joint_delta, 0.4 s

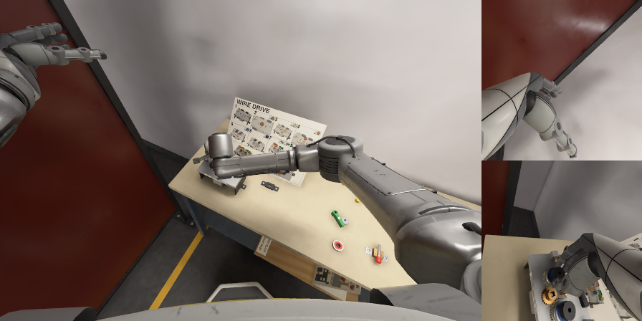R joints 60 19 -85 86 24 -62 79, 643 88 128, -1 0 -100, 95 31 -1, 18, tips 16 32 134, 27 67 136, 7 67 135, -11 44 64. L joints 24 73 12 144 -147 76 -41, 551 291 635, 83 -56 -10, -56 -82 -7, 104, tips 9 10 133, 25 -112 135, 6 -113 135, -11 -113 131. Torso joints 889. Base. Camera 131 -2 781, 62 -3 -78, -5 -100 0

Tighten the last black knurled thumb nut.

R480343572351486171853485t502521493i498489497m499490496r500502496 L502499497499498501500500 B500500500
